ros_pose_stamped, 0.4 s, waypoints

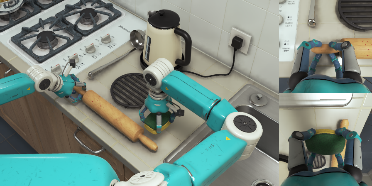R 464 -326 994, 2 -2 -100, 1 100 -2, 69, tips 0 -42 124, 41 0 123, 0 41 124, -42 0 123. L 657 -43 944, 47 -48 -74, -13 -87 47, 31, tips 0 21 122, 22 0 122, 0 -24 122, -21 0 122. Camera -344 -261 1964, 69 0 -72, -1 -100 -1
right_pose: {position: {x: 0.4639, y: -0.3261, z: 0.9943}, orientation: {x: 0.005, y: 1.000, z: -0.010, w: 0.009}}
right_gripper: {position: 0.0693}
right_thumb: {thumb_x: 0.0000, thumb_y: -0.0415, thumb_z: 0.1236}
right_index: {index_x: 0.0411, index_y: 0.0000, index_z: 0.1233}
right_middle: {middle_x: 0.0000, middle_y: 0.0411, middle_z: 0.1238}
right_ring: {ring_x: -0.0421, ring_y: 0.0000, ring_z: 0.1233}
left_pose: {position: {x: 0.6565, y: -0.0430, z: 0.9435}, orientation: {x: 0.933, y: -0.002, z: 0.255, w: 0.254}}
left_gripper: {position: 0.0309}
left_thumb: {thumb_x: 0.0000, thumb_y: 0.0205, thumb_z: 0.1219}
left_index: {index_x: 0.0221, index_y: 0.0000, index_z: 0.1224}
left_middle: {middle_x: 0.0000, middle_y: -0.0237, middle_z: 0.1224}
left_ring: {ring_x: -0.0212, ring_y: 0.0000, ring_z: 0.1220}

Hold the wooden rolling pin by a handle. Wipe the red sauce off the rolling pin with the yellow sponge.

right_pose: {position: {x: 0.4629, y: -0.3518, z: 0.9887}, orientation: {x: 0.005, y: 1.000, z: -0.014, w: 0.007}}
right_gripper: {position: 0.0542}
right_thumb: {thumb_x: 0.0000, thumb_y: -0.0376, thumb_z: 0.1232}
right_index: {index_x: 0.0344, index_y: 0.0000, index_z: 0.1228}
right_middle: {middle_x: 0.0000, middle_y: 0.0350, middle_z: 0.1232}
right_ring: {ring_x: -0.0350, ring_y: 0.0000, ring_z: 0.1233}
left_pose: {position: {x: 0.6567, y: -0.0429, z: 0.9434}, orientation: {x: 0.933, y: -0.002, z: 0.255, w: 0.255}}
left_gripper: {position: 0.0159}
left_thumb: {thumb_x: 0.0000, thumb_y: 0.0144, thumb_z: 0.1199}
left_index: {index_x: 0.0101, index_y: 0.0040, index_z: 0.1174}
left_middle: {middle_x: 0.0010, middle_y: -0.0135, middle_z: 0.1184}
left_ring: {ring_x: -0.0111, ring_y: 0.0040, ring_z: 0.1180}
